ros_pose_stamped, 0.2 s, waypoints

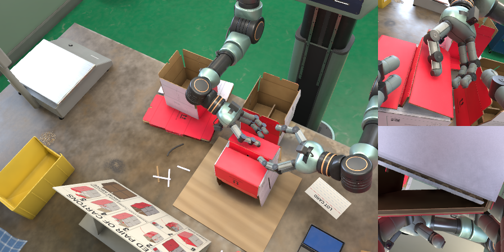R 458 8 204, 4 93 -35, -91 -11 -41, 38, tips 0 -28 145, 12 27 146, -12 27 147. L 486 62 253, -5 -94 -35, -97 -4 25, 90, tips 0 54 146, 12 -52 146, -12 -53 147. Base. Camera 943 203 1151, -37 -36 -85, -55 83 -12
right_pose: {position: {x: 0.4578, y: 0.0080, z: 0.2043}, orientation: {x: -0.687, y: 0.452, z: 0.290, w: 0.490}}
right_gripper: {position: 0.0379}
right_thumb: {thumb_x: 0.0000, thumb_y: -0.0281, thumb_z: 0.1454}
right_index: {index_x: 0.0115, index_y: 0.0268, index_z: 0.1463}
right_middle: {middle_x: -0.0115, middle_y: 0.0269, middle_z: 0.1469}
left_pose: {position: {x: 0.4859, y: 0.0618, z: 0.2527}, orientation: {x: 0.639, y: -0.514, z: 0.332, w: 0.465}}
left_gripper: {position: 0.0895}
left_thumb: {thumb_x: 0.0000, thumb_y: 0.0540, thumb_z: 0.1456}
left_index: {index_x: 0.0115, index_y: -0.0524, index_z: 0.1464}
left_middle: {middle_x: -0.0115, middle_y: -0.0527, middle_z: 0.1466}
base: {forward: 0.0000, left: 0.0000, turn_left: 0.000}

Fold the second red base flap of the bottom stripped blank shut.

right_pose: {position: {x: 0.4581, y: 0.0089, z: 0.2020}, orientation: {x: -0.674, y: 0.473, z: 0.302, w: 0.480}}
right_gripper: {position: 0.0382}
right_thumb: {thumb_x: 0.0000, thumb_y: -0.0278, thumb_z: 0.1460}
right_index: {index_x: 0.0115, index_y: 0.0267, index_z: 0.1462}
right_middle: {middle_x: -0.0115, middle_y: 0.0256, middle_z: 0.1473}
left_pose: {position: {x: 0.4817, y: 0.0941, z: 0.2582}, orientation: {x: 0.639, y: -0.514, z: 0.332, w: 0.467}}
left_gripper: {position: 0.0903}
left_index: {index_x: 0.0115, index_y: -0.0533, index_z: 0.1464}
left_middle: {middle_x: -0.0115, middle_y: -0.0533, middle_z: 0.1465}
base: {forward: 0.0001, left: 0.0001, turn_left: 0.000}
